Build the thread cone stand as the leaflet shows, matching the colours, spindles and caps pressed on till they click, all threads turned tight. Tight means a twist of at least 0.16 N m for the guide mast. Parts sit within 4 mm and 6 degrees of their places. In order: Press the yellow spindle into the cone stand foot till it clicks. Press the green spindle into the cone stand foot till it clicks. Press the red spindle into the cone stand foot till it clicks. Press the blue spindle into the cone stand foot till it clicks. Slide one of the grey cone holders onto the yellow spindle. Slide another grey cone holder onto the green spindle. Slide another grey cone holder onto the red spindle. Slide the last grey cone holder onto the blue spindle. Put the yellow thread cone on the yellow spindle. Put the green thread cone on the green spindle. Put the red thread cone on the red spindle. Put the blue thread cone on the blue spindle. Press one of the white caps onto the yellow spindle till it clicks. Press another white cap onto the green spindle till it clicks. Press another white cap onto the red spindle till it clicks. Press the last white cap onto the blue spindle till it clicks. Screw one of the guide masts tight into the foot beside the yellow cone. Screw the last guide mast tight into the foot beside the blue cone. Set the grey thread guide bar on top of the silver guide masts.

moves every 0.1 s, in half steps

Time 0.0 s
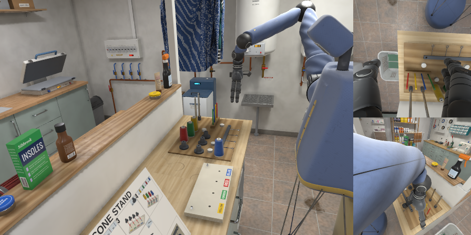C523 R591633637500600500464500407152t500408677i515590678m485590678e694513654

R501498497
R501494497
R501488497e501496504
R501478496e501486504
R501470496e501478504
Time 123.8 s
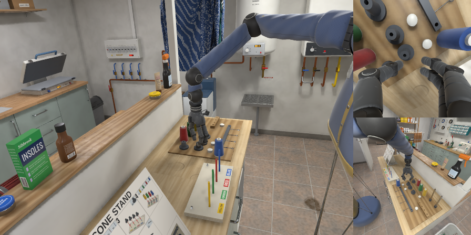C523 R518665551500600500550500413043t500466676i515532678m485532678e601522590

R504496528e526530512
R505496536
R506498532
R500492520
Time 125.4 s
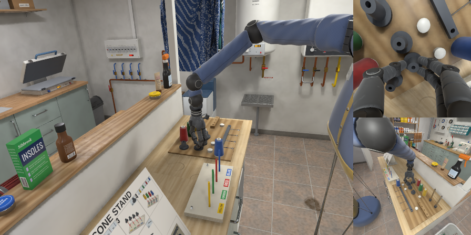C523 R519674559500600500550500413026t500475676i515523678m485522678e604531591

R501498498t500504500i500496500m500495500
Rt500504500i500496500m500495500
Rt500499500i500496500m500498500
Rt500501500i500499500m500498499
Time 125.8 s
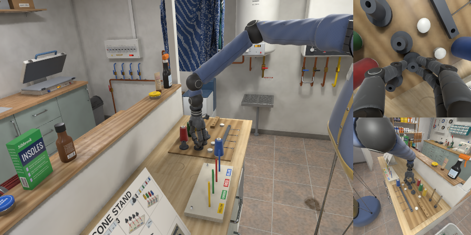C523 R519674559500600500550500413020t500477677i515520678m485518679e604531591

Rt500505498i500497499m500496498
Ri500498499m500497499
R502496497i500497499m500497499
R502492497t500505499
R501480496
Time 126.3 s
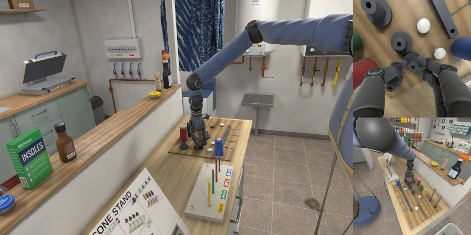C523 R519674559500600500550500413018t500478676i515520678m485517678e605531591

R500466493m500496499
R499448474e500476500
R500436450
R502432418i500496499
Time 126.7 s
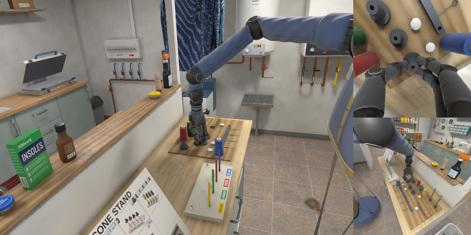C523 R519663552499600500550501413018t500478676i515520678m485517678e605526592

R503436394t500505498e472476487
R504444380e456476479
R501450373e448480473
R501456370e438484466
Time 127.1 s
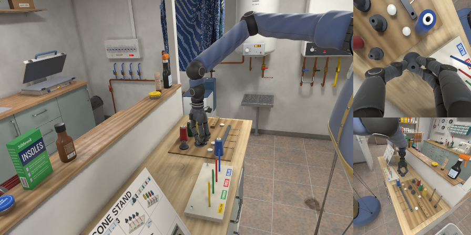C523 R519652527499600501550501413018t500478676i515520678m485517678e597520587

R504464370e438490466
R501456370e433484459
R505462368498500499500e431486455
R503462367e427488447
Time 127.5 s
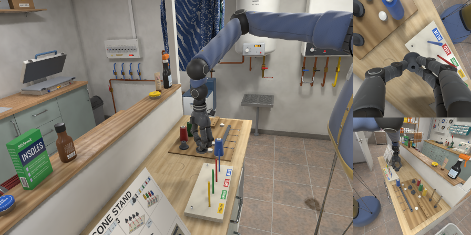C523 R520646504499600501550501413018t500478676i515520678m485517678e583517578

R502458368e425484440
R504462370e426486439
R504460370e425486430
R504462370e426484426
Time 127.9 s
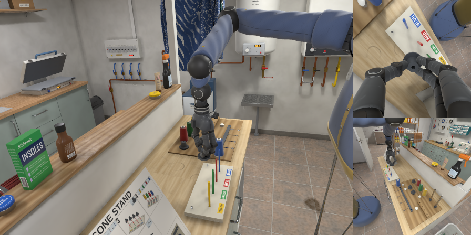C523 R520637477500600500550501413018t500478676i515520678m485517678e566513564

R504464370e426480419
R504474372e427456407
R504486380e433462406
R503504404e449492428
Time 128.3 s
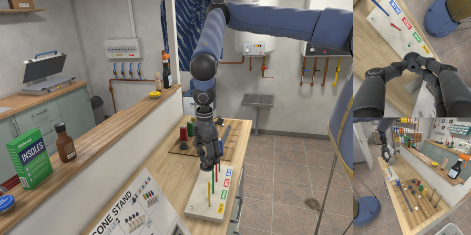C523 R520633447500600501550501413018t500478676i515520678m485517678e549505543

R502518431
R502526464
R502526484
R502516494
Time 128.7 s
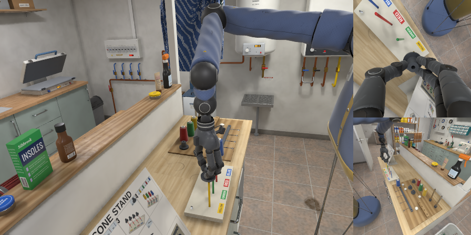C523 R520638441500600500550500413018t500478676i515520678m485517678e543509536

hold
R501498496
hold
hold
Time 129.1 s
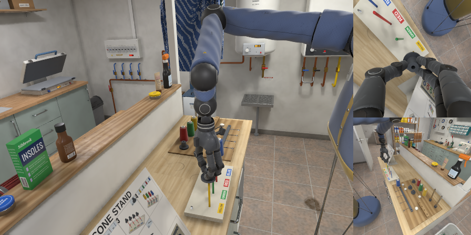C523 R520638440500600500550500413018t500478676i515520678m485517678e543510535

hold
R504502495497500500500
R504506491496500499500
R503510492
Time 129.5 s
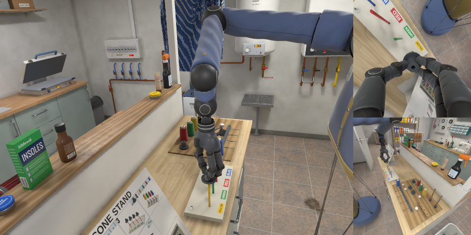C523 R521639440500600498550498413018t500478676i515520678m485517678e544511536

R502512494
R502516497
R502520497
R502536497e494526498
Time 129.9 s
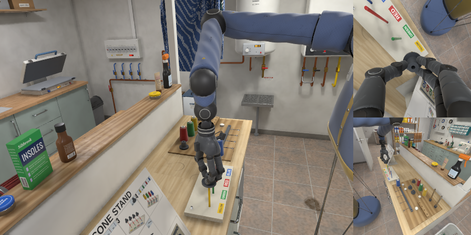C523 R521644440501600498550498413018t500478676i515520678m485517678e543514536

R501554498i500495498e492538497
R500572497e492554497
R502584497e494566495
R502584497e494564495
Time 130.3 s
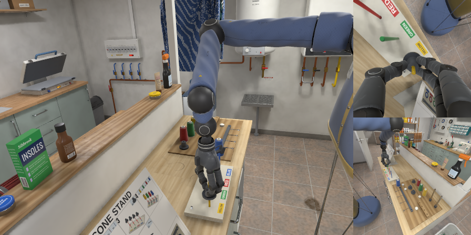C523 R521660440501600498550498413018t500478676i515520678m485517678e541524534

R504578498
R502556497
R504536498
R502516497
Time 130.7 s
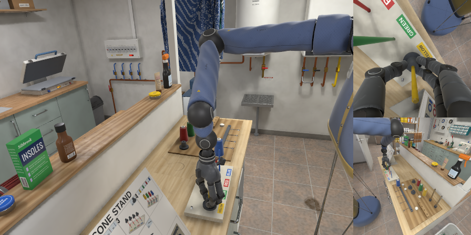C523 R521671440501600498550498413018t500478676i515519678m485517678e540534533

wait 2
Rt500504499i500497499m500498499
Rt500501500i500499500m500499500
Rt500499500i500501500m500501500
R501498498t500498500i500502500m500502500
Rt500497500i500503500m500504500
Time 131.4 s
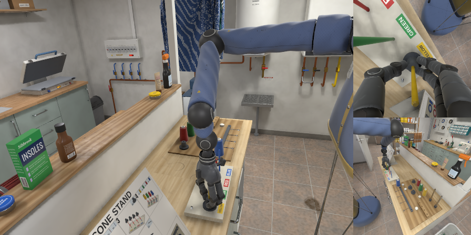C523 R521671440500600498550498413021t500476676i515521678m485519678e540535533

Rt500496500i500505500m500505500
Rt500490500i500510500m500514500
Rt500492500i500509500m500512500
Rm500508500
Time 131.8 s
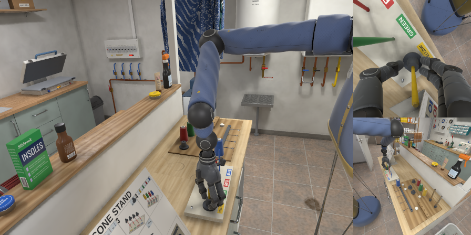C523 R521672440500600498550498413041t500467676i515530678m485531678e540535533

hold
R501496498
R501486498
R500470497
R501446496e502460507
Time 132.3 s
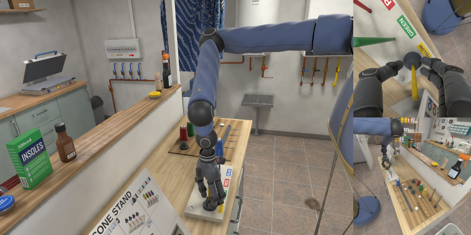C523 R521670440500600498550498413043t500467676i515532678m485532678e540533534

R501424498
R500404503
R500396510e517428521
R495408526501498498500e526430535
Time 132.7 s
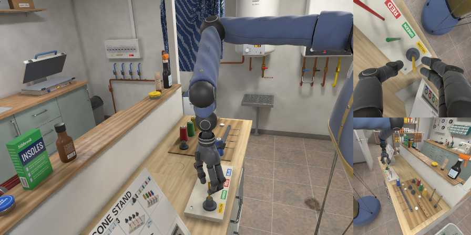C523 R521650441500600498550498413043t500467676i515532678m485532678e542519537

R491426548e536444548
R486450575501498498500e549460565
R482468597501496498500e557472571
R479492614501494498500e565486580
